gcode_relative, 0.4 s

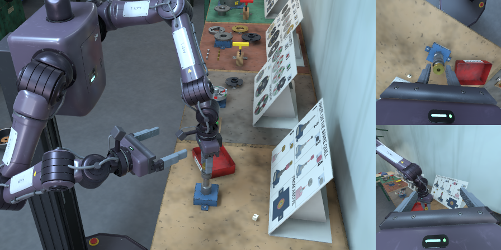R 409 -289 407, 71 70 -8, 71 -71 1, 110. L 486 -58 147, -1 0 -100, -37 93 0, 37. Base. Camera 587 -1157 1082, -12 81 -57, 99 13 -1

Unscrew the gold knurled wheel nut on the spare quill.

T2 G91 G1 X0.5 Y0.2 Z0.3 A0.0 B0.0 C0.0 S0.3
